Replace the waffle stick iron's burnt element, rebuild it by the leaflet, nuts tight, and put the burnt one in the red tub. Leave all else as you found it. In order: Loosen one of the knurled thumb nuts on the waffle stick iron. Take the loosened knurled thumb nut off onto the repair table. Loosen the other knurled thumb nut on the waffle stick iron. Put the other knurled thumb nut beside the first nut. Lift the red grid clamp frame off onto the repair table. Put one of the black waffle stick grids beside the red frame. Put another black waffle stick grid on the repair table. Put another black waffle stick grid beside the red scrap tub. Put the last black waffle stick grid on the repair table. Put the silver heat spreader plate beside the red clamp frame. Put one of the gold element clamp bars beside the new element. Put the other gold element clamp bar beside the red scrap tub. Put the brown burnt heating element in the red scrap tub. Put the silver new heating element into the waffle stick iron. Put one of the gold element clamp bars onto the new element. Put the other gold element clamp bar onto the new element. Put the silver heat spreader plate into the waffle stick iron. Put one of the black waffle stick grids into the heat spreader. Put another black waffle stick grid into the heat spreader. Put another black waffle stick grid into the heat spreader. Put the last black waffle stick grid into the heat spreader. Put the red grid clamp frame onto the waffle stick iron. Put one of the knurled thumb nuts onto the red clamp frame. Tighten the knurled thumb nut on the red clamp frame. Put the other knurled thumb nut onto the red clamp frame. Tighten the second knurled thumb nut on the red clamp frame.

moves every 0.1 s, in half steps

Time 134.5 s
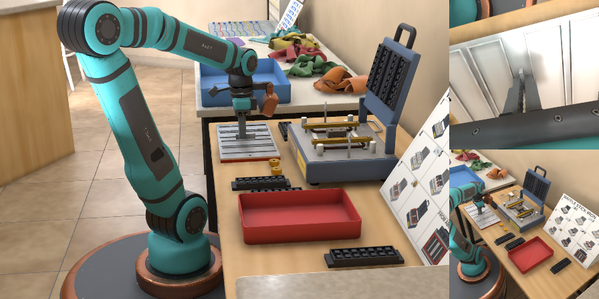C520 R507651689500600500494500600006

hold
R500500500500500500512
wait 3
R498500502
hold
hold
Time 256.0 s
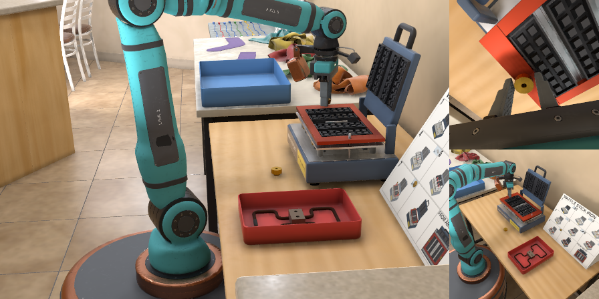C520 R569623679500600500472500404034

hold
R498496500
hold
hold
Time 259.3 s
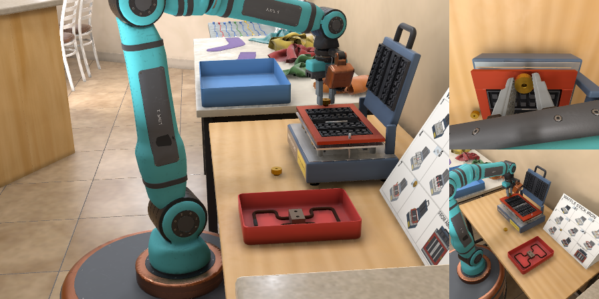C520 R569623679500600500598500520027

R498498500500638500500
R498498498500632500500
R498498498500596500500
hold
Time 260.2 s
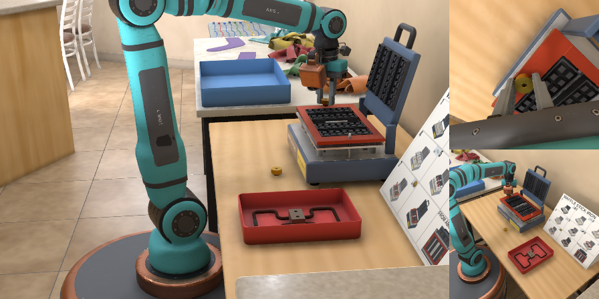C520 R569623679500600500582500442027

R499498498500500500507
hold
R497498500
R497498500500476500500
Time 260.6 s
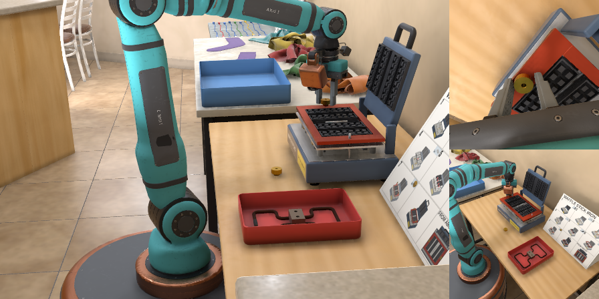C520 R569623679500600500582500442034

R497498500500434500500
R497498499500394500500
R497498499500372500500
R497498499500364500500
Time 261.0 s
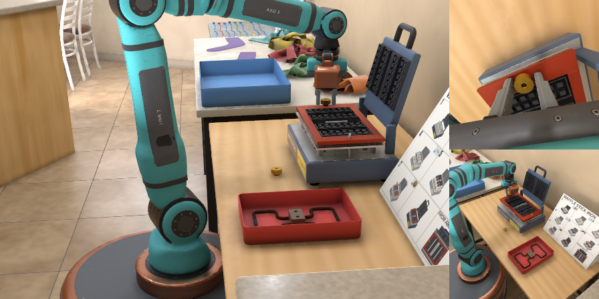C520 R569624679500600500600500496034

R498498500500362500500
R498498500500360500500
R498496499501360498500
R498496499501360498500
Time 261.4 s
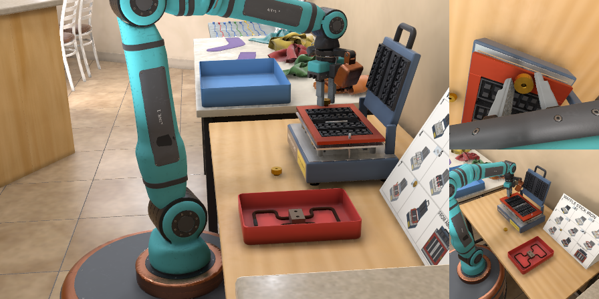C520 R569624679500600500572500569034

R498496499501362498500
R497498500500362500500
R497498499500362500500
R497498499500362500500
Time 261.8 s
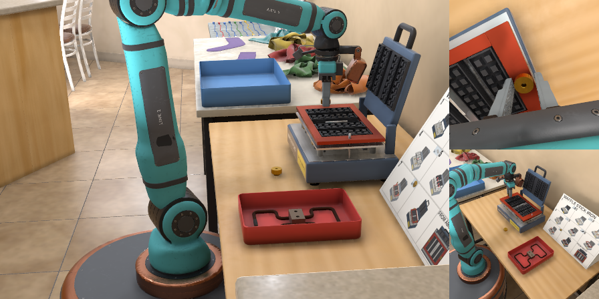C520 R569623679500600500502500600034

R498498498500362500500
R498498500500362500500
R498498499500360500500
R498498499501360498500
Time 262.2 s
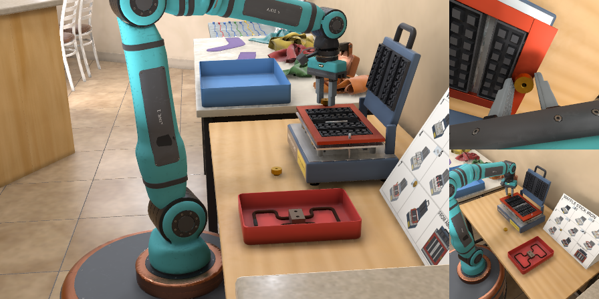C520 R569624679500600499429500571034

R498498499501360498500
R497496500500362500500
R497498499500362500500
R498498499500362500500
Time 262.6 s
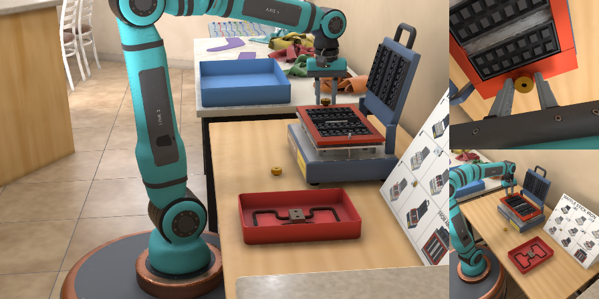C520 R569623679501600500400501499034

R498498498500362500500
R498498500500362502500
R498498499499362502500
R498498499499360502500
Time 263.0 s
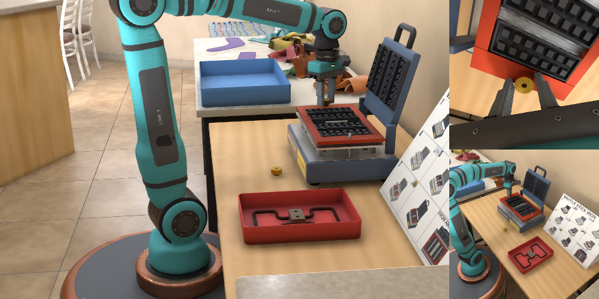C520 R569624679500600500431500428034

R498496499500360500500
R497496500500384500500
R498498501500428500500
R498498501
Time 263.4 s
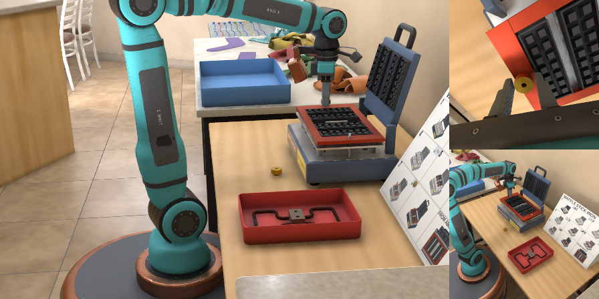C520 R569623679500600500484500401034

hold
hold
R498498498500500498500
hold
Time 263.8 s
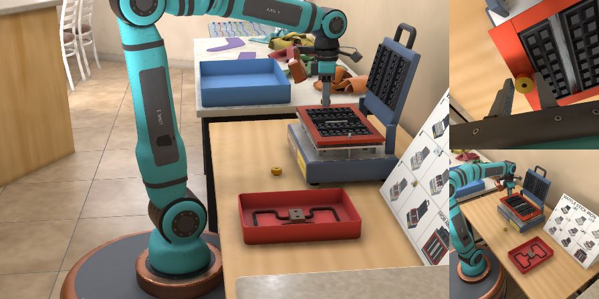C520 R569624679500600500485500401034

hold
R498498500500500500466
hold
hold
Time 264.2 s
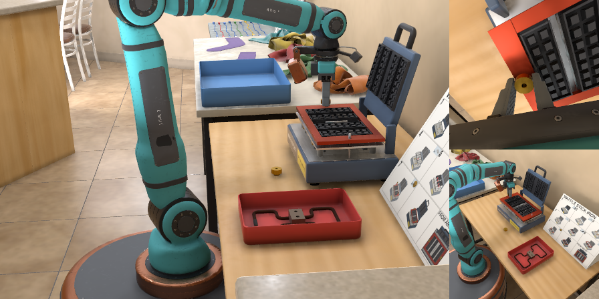C520 R569624679500600500486500401027

hold
R498498500500508500500
R498498500500544500500
R498498500500588500500
R498498498500620500500
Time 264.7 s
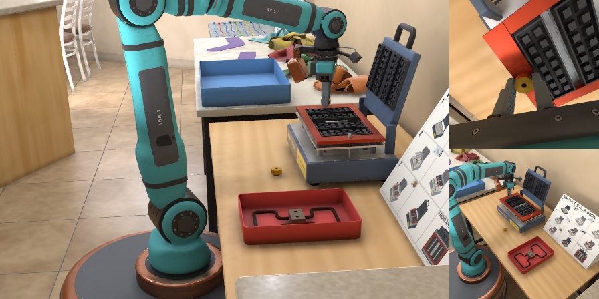C520 R569624679500600500466500406027

R497498499500634500500
R497498499500638500500
R497498500500638500500
R497498500500638500500
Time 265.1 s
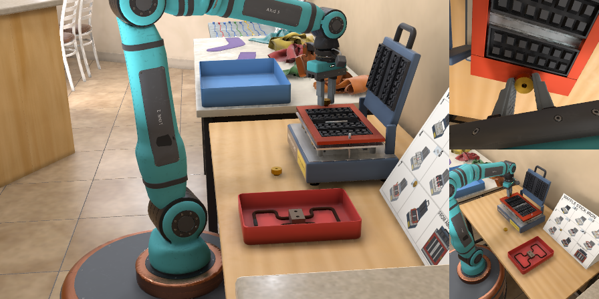C520 R569624679500600500410500457027

R498498499500638500500
R498498500500640500500
R498498500500640500500
R498498500500640500500
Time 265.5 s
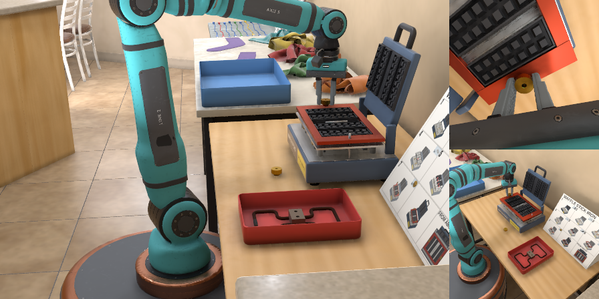C520 R569624679500600500403500525027

R498498501502638499500
R498498501502638499500
R500498500501638499500
R500498500500640500500
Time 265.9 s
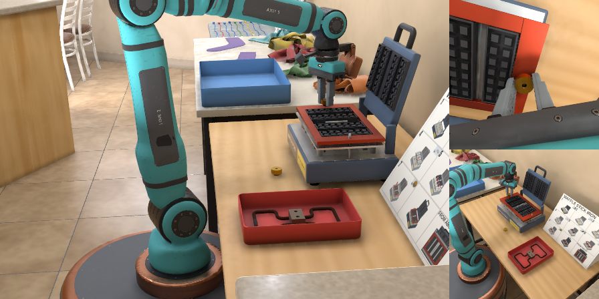C520 R569624679500600500459500591027

R500498500500640500500
R500498500500638498500
R500498500500638498500
R500498500500638498500
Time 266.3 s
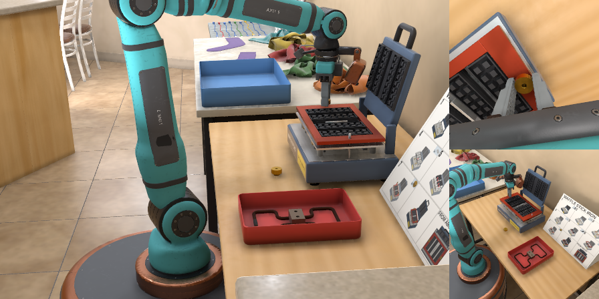C520 R569624679500600500536500593027

R499498498499640498500
R499498498500640500500
R499498499500640500500
R498498499500638500500
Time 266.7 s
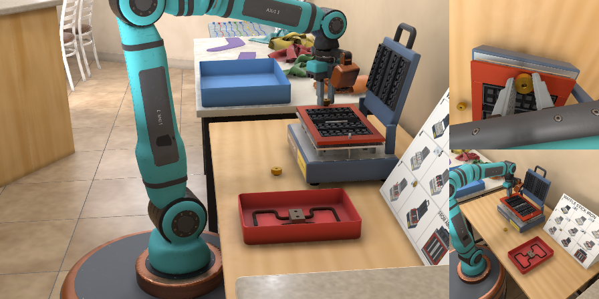C520 R569624679500600500592500539027

R498498499500638500500
R498498500500638500500
R498498498500632500500
R498498498500594500500
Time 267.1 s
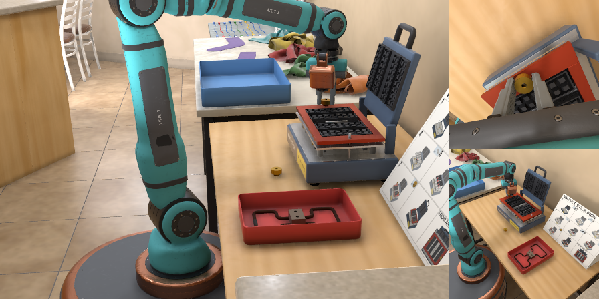C520 R569624679500600500593500462027

R497498499500552500500
hold
hold
hold
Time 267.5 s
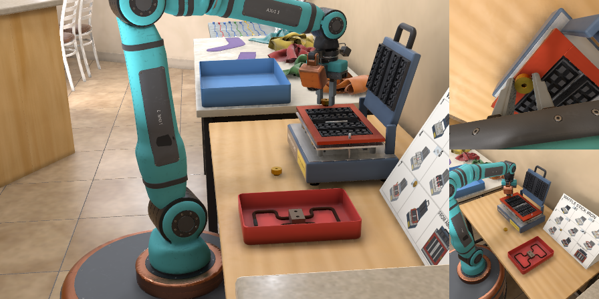C520 R569624679500600500582500442027

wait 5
R496498498500500500510
R496498498500500500507
hold
hold
